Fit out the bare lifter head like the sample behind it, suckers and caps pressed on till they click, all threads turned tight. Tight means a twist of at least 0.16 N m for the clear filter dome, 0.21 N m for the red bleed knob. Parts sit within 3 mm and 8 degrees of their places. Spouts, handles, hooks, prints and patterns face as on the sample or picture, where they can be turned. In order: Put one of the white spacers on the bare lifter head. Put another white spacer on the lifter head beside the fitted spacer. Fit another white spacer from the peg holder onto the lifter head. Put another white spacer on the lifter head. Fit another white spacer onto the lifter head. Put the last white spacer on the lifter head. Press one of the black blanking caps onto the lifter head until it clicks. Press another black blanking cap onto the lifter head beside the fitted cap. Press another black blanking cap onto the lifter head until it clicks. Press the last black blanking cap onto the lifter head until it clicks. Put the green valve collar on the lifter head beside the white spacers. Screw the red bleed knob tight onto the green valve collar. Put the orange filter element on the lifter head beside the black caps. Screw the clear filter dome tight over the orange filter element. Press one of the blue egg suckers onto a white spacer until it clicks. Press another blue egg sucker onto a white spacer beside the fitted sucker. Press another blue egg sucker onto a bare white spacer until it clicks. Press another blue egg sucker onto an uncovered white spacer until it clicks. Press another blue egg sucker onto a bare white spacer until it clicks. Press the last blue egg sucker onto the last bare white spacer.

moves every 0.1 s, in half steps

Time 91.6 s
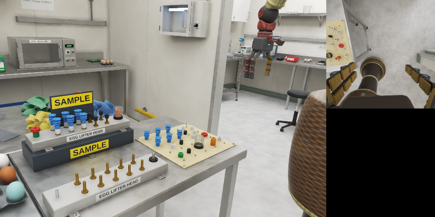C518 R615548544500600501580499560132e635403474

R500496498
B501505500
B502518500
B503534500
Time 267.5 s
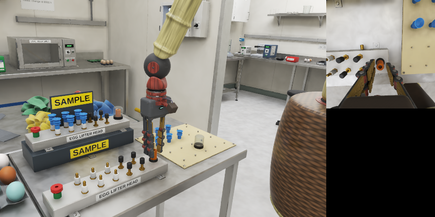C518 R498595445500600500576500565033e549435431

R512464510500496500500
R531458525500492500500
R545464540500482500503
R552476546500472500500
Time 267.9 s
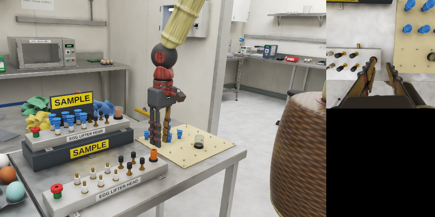C518 R504587451499600500569500572033e555429433

R552490546500466500508
R550496546500464500500
R550498544500464498512
R550496544500464498500
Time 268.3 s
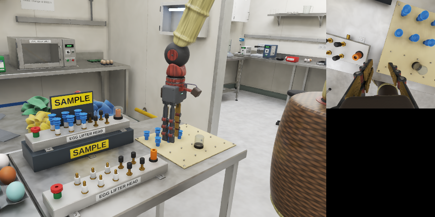C518 R514587461500600499548500588048e560426439

R548494544502464500506
R550496544502462500500
R550496544500462500500
R550496544500464500500
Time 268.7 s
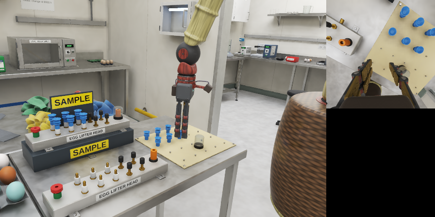C518 R524586470500600500522500597051e566425446

R550496544500464500500
R550498544500464500500
R548498546502464500500
R550500546502464500500
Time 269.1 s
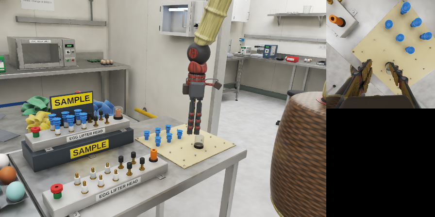C518 R534587480499600500496500600051e571424452

R550504544502468500500
R548512542500478500500
R537518531500488500500
R521518517
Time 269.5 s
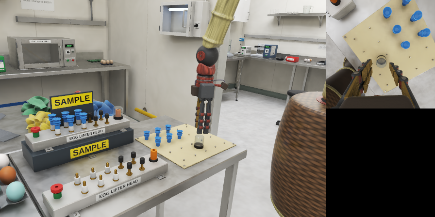C518 R543590488499600499482500598051e576426459

R510512504
R504504498502500498500
hold
R502496500
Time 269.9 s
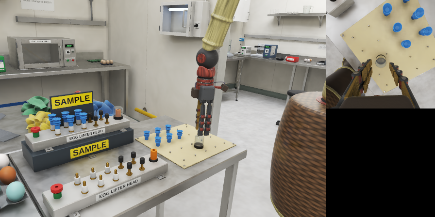C518 R543592488500600500481500598051e575427460

hold
hold
R502506500
R500516500
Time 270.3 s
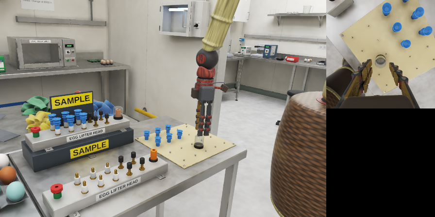C518 R543592488500600500482500598051e575428460

R500526500
R500530500
R504534500
R504532500
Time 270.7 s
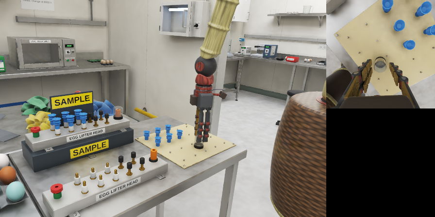C518 R543599489500600500482500598051e572433462

R504522498
R504510498
hold
hold
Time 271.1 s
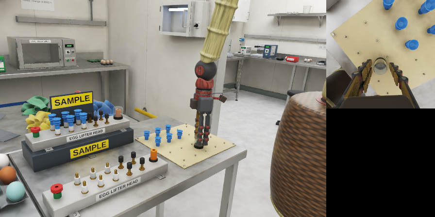C518 R543603489500600500482500598051e571436464

R502496500500500500460
R502496500500500500460
R502496500500500502460
hold
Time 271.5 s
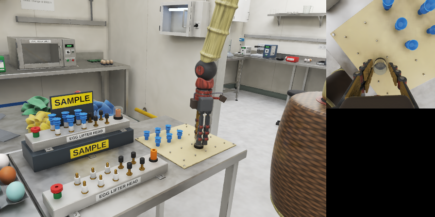C518 R543603489500600500481500598046e571436464

R504498498500500500460
R502498498500500500461
hold
hold
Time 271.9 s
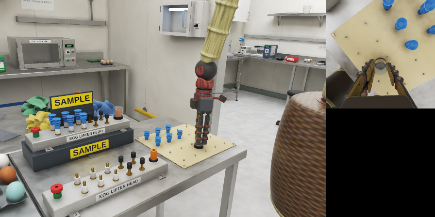C518 R543603488500600500482500598036e571436464

hold
hold
hold
hold
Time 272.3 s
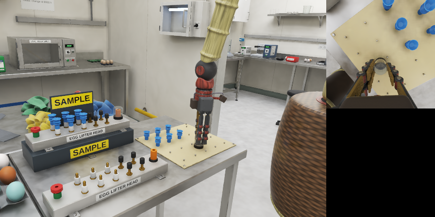C518 R543603488500600500482500598035e571436464

R502484500
R500470496500498500500
R483454481500492500500
R467450465500486500500
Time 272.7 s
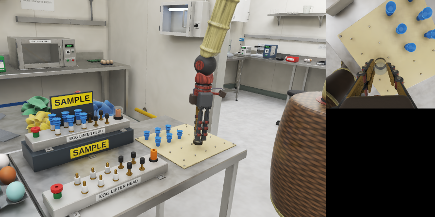C518 R541598487500600500479500598035e572432461

R456458456500476500500
R456472454498468500500
R456480456498464500500
R456480458498462500500
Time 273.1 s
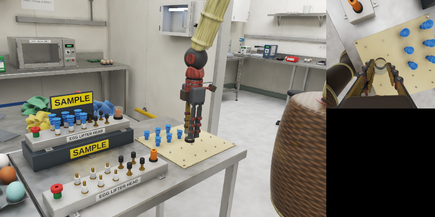C518 R530591476501600500456500590035e568427452

R458482458500462502500
R458482456500464502500
R458482454498464502500
R456482456498464500500
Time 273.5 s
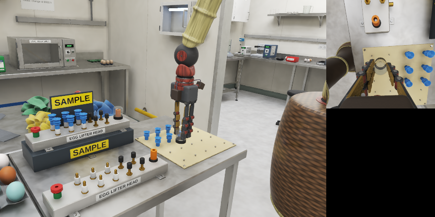C518 R522588468500600501436500577035e564426445

R458482456498464500500
R458482456500464502500
R458482456500464502500
R458482456498464502500
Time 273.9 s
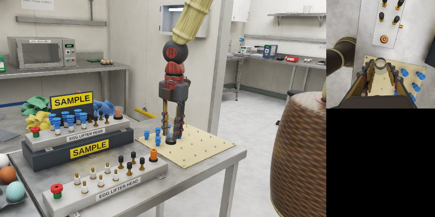C518 R511584458500600501416500554035e561425438

R456482454498464500500
R454484452500466500500
R456486454500474500500
R459490460498484502500
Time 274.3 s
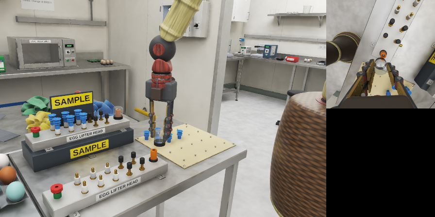C518 R501582448501600501406500535035e557426432

R473498471498492502500
R487504483
hold
hold
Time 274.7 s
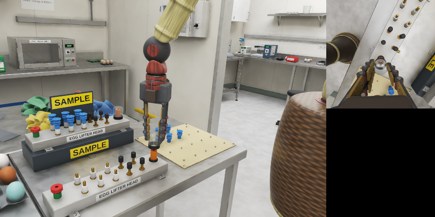C518 R497583445500600500406500533035e555427429

R504496500
hold
R502498500
R502504500
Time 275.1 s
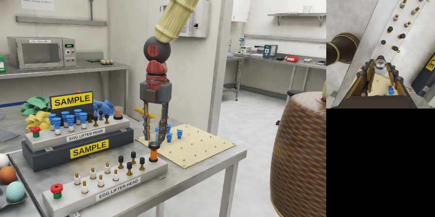C518 R497583445500600500406500533035e555427430

R502512502
R502516502
R502516500
R504520500
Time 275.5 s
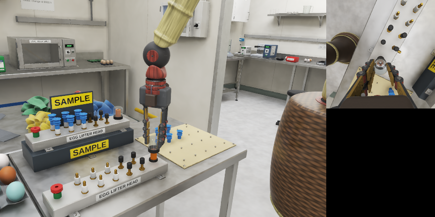C518 R497587445500600500406500533035e553430430

R504524500
R504526500
R502524498
R502514498
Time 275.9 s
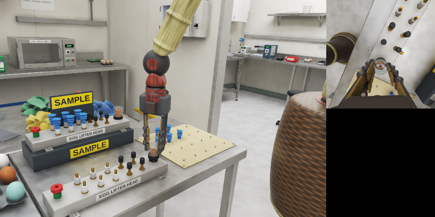C518 R497593445500600500406500533035e550434431

R504504500
R504500500
R504502500
hold
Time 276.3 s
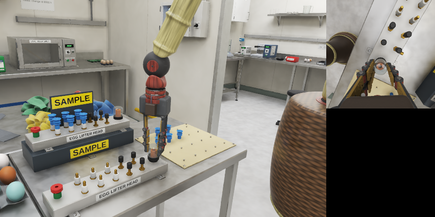C518 R497594445500600500406500533035e550435431

hold
R504502500500544500500
R504502500500590500500
R504502500502610500500
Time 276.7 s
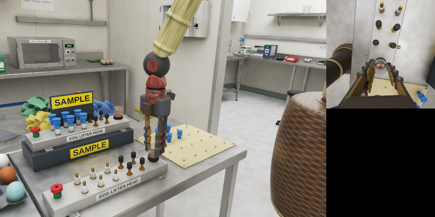C518 R497594445500600500426500568035e550435431

R504502500502610500500
R504502500500610500500
R504502500500610500500
R502502502502610500500
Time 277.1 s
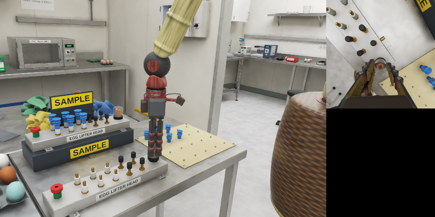C518 R497594445499600500497500600035e550435431

R502502502502612498500
R502502502502612498500
R502502502502610500500
R502502502502610500500
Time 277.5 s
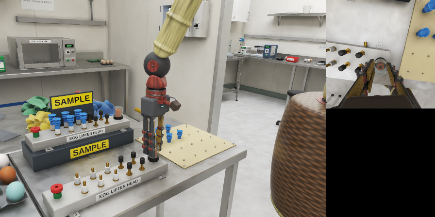C518 R497594445500600500562501579035e550435431

R502502502502612498500
R502502502502612498500
R502502502502612498500
R502502502502610498500
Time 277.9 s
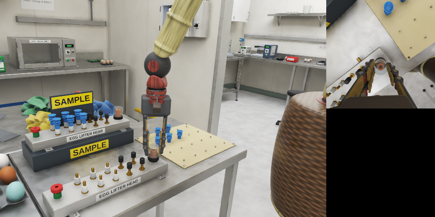C518 R497594445499600499600501500035e550435431

R502502504502610498500
R502502504502612498500
R502502504502612496500
R504502504500610496500
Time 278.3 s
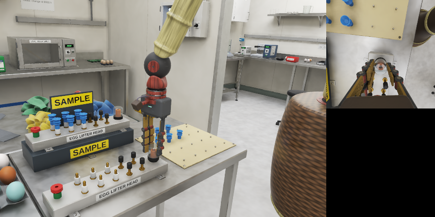C518 R497594445499600500570501428035e550435431

R504502504500610498500
R504502504500612498500
R504502504500604498500
R504502504500566498500
